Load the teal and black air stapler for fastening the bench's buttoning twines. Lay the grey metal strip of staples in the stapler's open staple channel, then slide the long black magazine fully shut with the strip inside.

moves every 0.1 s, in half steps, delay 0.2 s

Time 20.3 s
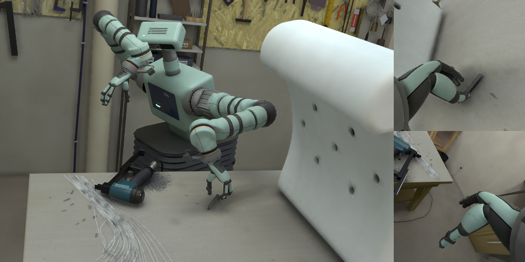C521 R444637655500600500426500433080t513490603i518589604m503590605e416577729 L538674568493599515413486548024t513479605i518442605m503443605e575620624

L496496499496564501500e532530519
L499496497496566501500
L499496497498566499500
L496494499497566501500
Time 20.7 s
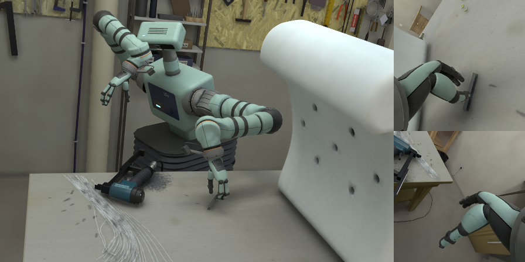C521 R444637655500600500426500433080t513490603i518589604m503590605e416578729 L538673567500599514440489579024t513479605i518442606m503443605e583627628

L498496499497564503500
L498496499497564503500
L498496499497566501500
L498496499497566501500
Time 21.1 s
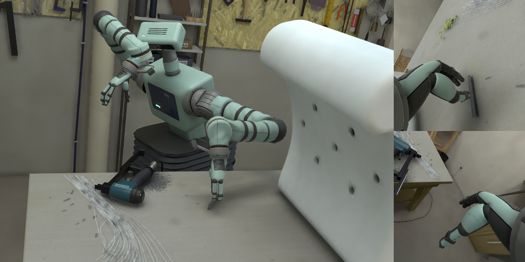C521 R444637655500600500426500433080t513490603i518589604m503590605e416578729 L537673565506599510492491599024t513479605i518442606m503443605e589638633

L498496499497566503500
L499496497497566503500
L499496497499566504500
L499496497499566504500e482524485
